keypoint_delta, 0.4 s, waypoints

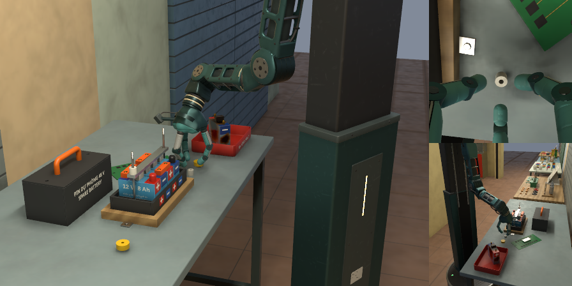R -70 621 1541, 0 100 -1, 63 1 78, 39, tips 0 -28 152, 24 14 153, -24 14 152. Base. Camera 1450, 0 35 94, 100 0 0

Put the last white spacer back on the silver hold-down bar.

R500531500504500504498499498t500500500i500500500m500500500 B500500500
